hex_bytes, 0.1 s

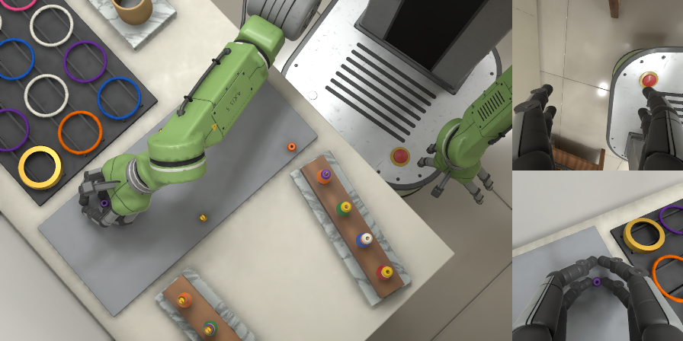R -270 1330 139, -61 77 -19, -30 0 95, 0, tips 18 -7 147, 18 8 147, -18 13 147, -18 -16 147. L 427 1753 245, 18 98 -10, -79 20 57, 126, tips 18 74 147, 18 -74 147, -18 -74 147, -18 74 147. Base. Camera 2146, 0 99 14, 100 0 0

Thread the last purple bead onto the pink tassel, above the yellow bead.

800800800800800800FFF8008117F48007E07E88007C57EA8008427E5800800800800800800000800800800800800800800800800800800800800800800
